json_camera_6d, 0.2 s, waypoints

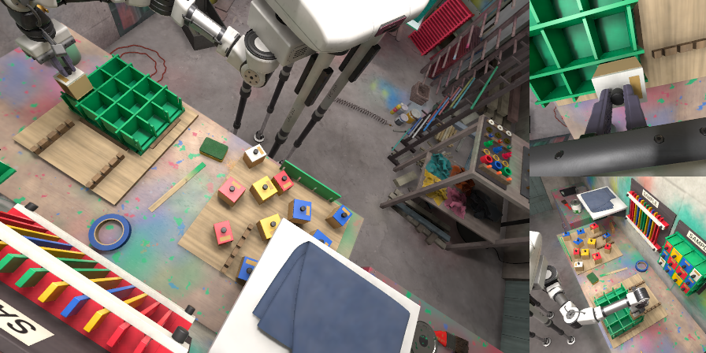R -587 -318 715, -22 36 91, -49 76 -42, 16. Base. Camera 1753, 22 -35 -91
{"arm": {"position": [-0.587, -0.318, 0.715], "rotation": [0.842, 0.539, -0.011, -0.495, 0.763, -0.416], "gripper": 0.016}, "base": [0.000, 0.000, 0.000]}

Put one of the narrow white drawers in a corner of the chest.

{"arm": {"position": [-0.589, -0.317, 0.721], "rotation": [0.844, 0.537, -0.018, -0.494, 0.762, -0.420], "gripper": 0.000}, "base": [0.000, 0.000, 0.000]}
